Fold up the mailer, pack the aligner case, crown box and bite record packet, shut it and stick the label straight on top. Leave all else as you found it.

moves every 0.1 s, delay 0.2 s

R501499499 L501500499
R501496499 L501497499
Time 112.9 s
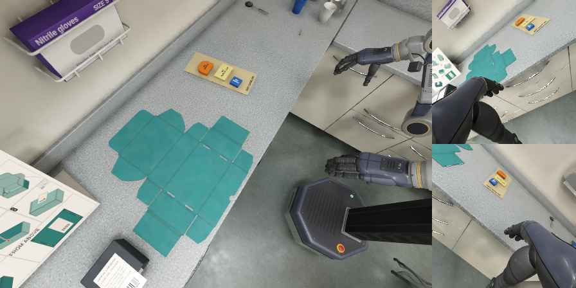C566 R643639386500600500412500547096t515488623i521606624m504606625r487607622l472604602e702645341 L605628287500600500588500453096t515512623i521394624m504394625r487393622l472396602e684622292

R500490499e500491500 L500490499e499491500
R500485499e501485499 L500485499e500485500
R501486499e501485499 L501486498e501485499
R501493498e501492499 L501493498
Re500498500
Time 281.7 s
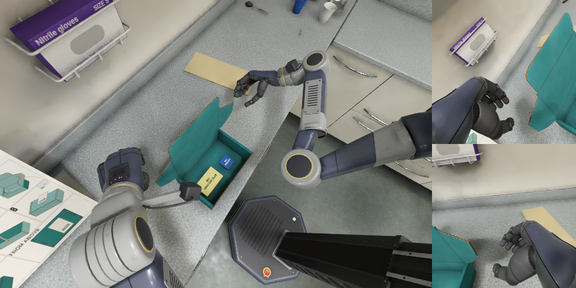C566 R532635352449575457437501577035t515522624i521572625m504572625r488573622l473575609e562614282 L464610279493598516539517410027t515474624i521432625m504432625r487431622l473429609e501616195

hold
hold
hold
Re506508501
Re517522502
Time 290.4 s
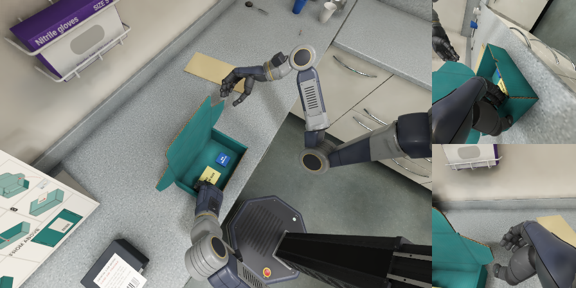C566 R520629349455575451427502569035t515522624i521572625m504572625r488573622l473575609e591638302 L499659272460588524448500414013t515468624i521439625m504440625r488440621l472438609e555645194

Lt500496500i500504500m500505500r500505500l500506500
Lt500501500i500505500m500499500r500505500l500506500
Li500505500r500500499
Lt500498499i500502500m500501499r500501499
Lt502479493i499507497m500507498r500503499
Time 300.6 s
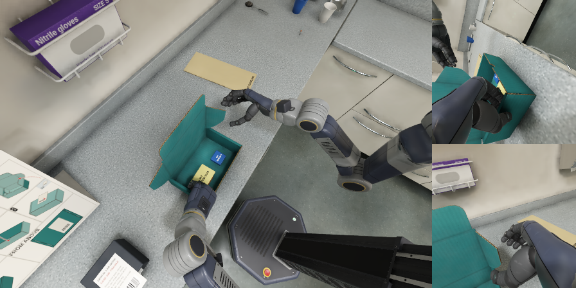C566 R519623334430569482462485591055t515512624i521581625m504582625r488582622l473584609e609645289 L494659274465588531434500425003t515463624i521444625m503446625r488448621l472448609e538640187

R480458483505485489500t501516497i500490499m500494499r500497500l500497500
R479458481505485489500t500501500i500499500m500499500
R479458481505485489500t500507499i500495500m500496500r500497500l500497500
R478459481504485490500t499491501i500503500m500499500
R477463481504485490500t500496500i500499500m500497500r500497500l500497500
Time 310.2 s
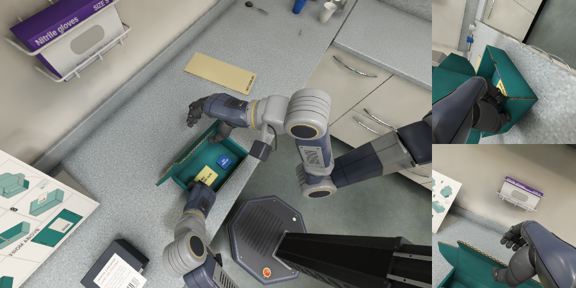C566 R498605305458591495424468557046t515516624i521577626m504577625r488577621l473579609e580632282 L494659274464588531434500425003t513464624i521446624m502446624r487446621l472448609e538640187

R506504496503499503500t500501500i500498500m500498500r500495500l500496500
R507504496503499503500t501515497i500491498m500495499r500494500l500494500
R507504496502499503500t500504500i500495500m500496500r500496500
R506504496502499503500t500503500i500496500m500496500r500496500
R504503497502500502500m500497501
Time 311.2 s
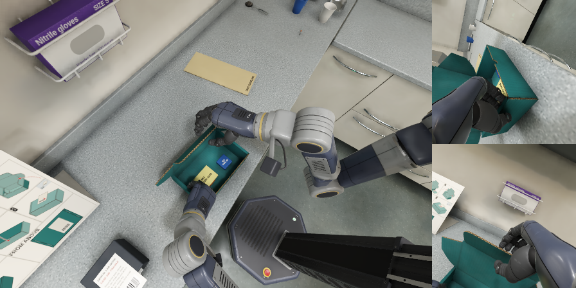C566 R501608302452588500426460553026t515528623i521567625m504570625r488568621l473571609e589638282 L494659274464588531434500425003t513464624i521446624m502446624r487446621l472448609e538640187

Rt500501501i500497501r500496500l500496500 Lm497507497
Rt500503501i500495500m500494500l500496500
Rt500504500i500493499m500494499r500496500l500496500
Rt500505500i500494500m500494500r500496500l500496500 Lt504459477m499512494
Rt500506500i500495500m500494500r500496500l500496500
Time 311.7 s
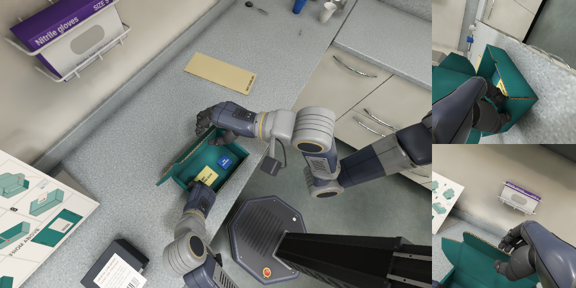C566 R501608302452588500426460553019t515530625i521563626m504564626r488562621l473564609e589638282 L494659274464588531434500425003t514464624i521446625m505445625r487445621l472448609e538640187

Ri500495500m500495500r500496500l500496500
Rt500505500i500494500m500494500r500496500l500496500 Lm501514493
Rt499505500i500494500m500494500r500496500l500496500
Rt499505500i500495500m500495500r500496500l500496500 Lt505459477m502515492
Rt500504499i500496499m500499499r500494500l500494500 Lm504516491
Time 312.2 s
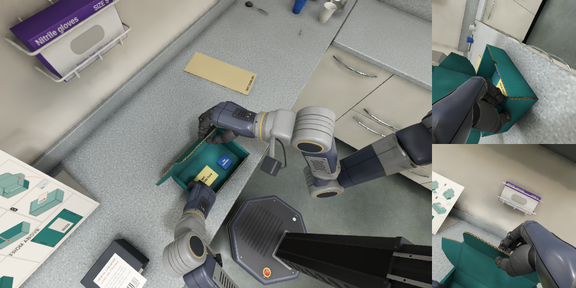C566 R501608302452588500426460553003t516537625i521555626m504555626r488556621l473558609e589638282 L494659274465588531434500425003t513464624i521446625m502446625r487445621l472448609e538640187

Rt502522490i499487494m500495496r500493500l500493500
Rt505537479i498479489m500491494 Lm502514492
Rt507544472i497475486m501489494r501494497 Lm500512493
Rt506542473r501492496 Lm500511494
Ri498474486m501489494l501498499
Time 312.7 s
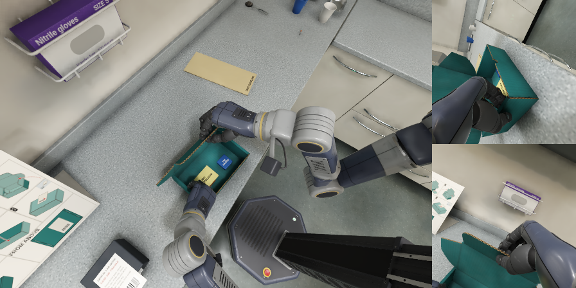C566 R501608302452588500426460553000t515540624i521552626m504552624r487551623l472550609e589638282 L494659274464588531434500425003t514464624i521446625m506445625r487445621l472448609e538640187

Ri497474486 Lm501513493
Rm499489495 Lm500512494
Rr502492496
hold
Lm499511495
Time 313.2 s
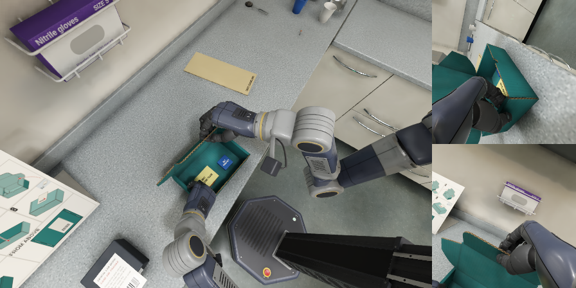C566 R501607302452588500426459553000t516541624i521552626m503552625r487550622l473549609e589638282 L494659274464588531434500425003t514464624i521446625m506445625r487445621l472448609e538640187

R503502499502500503500
R505503497505500506500
R507507495508501509500
R508510494510501512500l500499500 Lt505459477i498523488m499512494
R509513494512501513500
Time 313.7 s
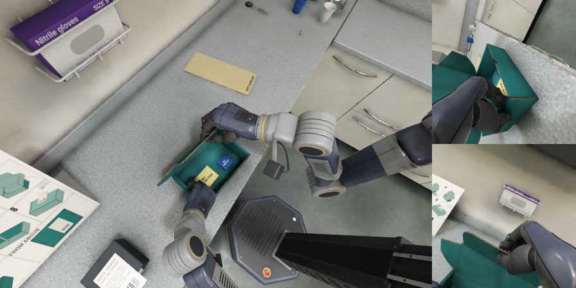C566 R502608302447585505428452550000t516541624i521553626m502551625r487550622l473549609e597641284 L494659274464588531434500425003t514464624i521446625m506445625r487445621l472448609e538640187

R508515495512501514500
R506517497512501514500 Li498523487m501513493
R505520498512501513500
R504522499512501513500
R502523501512501513500m503489494r501493497l501498499 Li498523488m498511494
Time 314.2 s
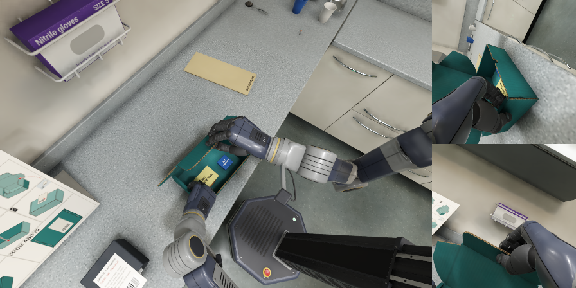C566 R505611299426564522446424537000t516541624i521553626m502552625r487550622l472549609e621647290 L494659273464588531434500425003t514464624i521446625m506445625r487445621l472448609e538640187

R501524502511500513500
R500523503511500512500
R499523504511500512500 Lt506459477i499523487m500513493
R497524505510500513500
R497522505508500510500
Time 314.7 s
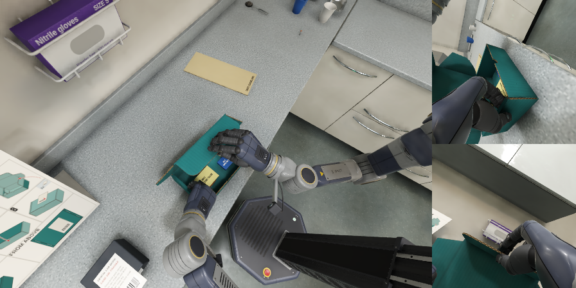C566 R506617298413535534469406516000t516540624i522552626m507553625r486552622l473549609e633646295 L494659273464588531434500425003t514464624i520446625m504445625r487445621l472448609e538640187

R497519504505499506500
R497515504502499502500
R497513503499499499500
hold
hold
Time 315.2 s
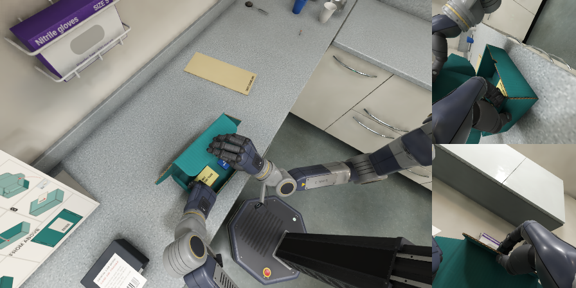C566 R506621299409514538486401502000t516540624i522553626m507554625r486553623l473549609e632646294 L494659273464588531434500425003t514464624i521446624m505445625r487445621l472448609e538640187

R500512503496499496500t504532484i498482492m498489495r502494497l500499500
R502513503496499495500t501510497i499494498m499497499r501498499
R503513504496499494500t500499500i500501500m500501500r500501500l500501500
R504511505496500495500m501500500r500499500
R505509505496500496500t500500499i500500499m501500499r500499499l499502500
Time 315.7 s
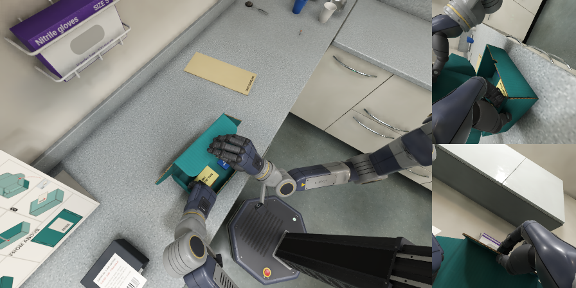C566 R506622298409516537484401503001t515539625i521554626m507556626r487555623l473550609e634646295 L494659273465588531434500425003t514464624i521445624m505445625r487445621l472448609e538640187

R505507505497500496500t500502499i500498499m500497499r500497499l500500499
R503508505496501495500t500497499i500505499m500503499r500504499l499506500
R502509504495501495500m499502498r500506499l499513500
R501510504495500495500t499491499i500512498m498509498r501508497l499515500
R500509503495500495500t499495500i499507498m496502497r502502496l500508500
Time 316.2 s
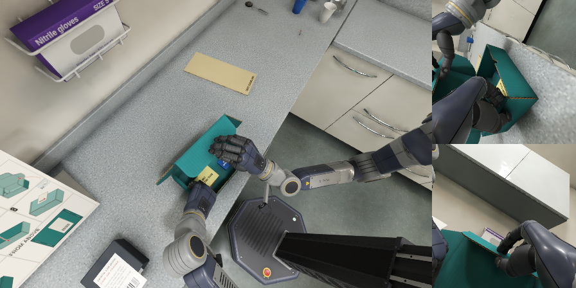C566 R508626299410525537476403508013t516534624i522560626m509564627r486565624l472557609e636645296 L494659273464588531434500425003t514464624i521446624m505445625r487445621l472448609e538640187

R500509503495500495500t499492500i499508499m495506497r502505497l500509500
R500508502495500494500t500494501i500504501m496504498r502503497l500508500
R499508503494500494500t500494500i500504501m496505498r502504498l500508500
R499507503494500494500t500494500i500505501m497504499r501504499l500507500
R499507503494500494500
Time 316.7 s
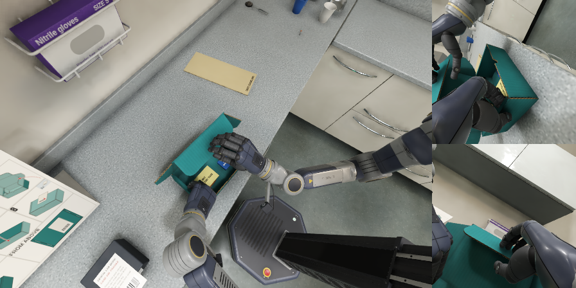C566 R507629300413535534468406515034t515525624i521570625m504576624r488575620l472571609e636645296 L494659274464588531434500425003t514464624i521446624m505445625r487445621l472448609e538640187

R499507503494500494500t500494500i500505500m498502500r500502500l500505500
R499507503494501494500m499500501r500501500 Lt507459477i499522488r501507496
R498506502495500494500m499499501r500500501
R499504501496500496500i500501500m500497501r500499501l500501500
Rm500495500r500498502
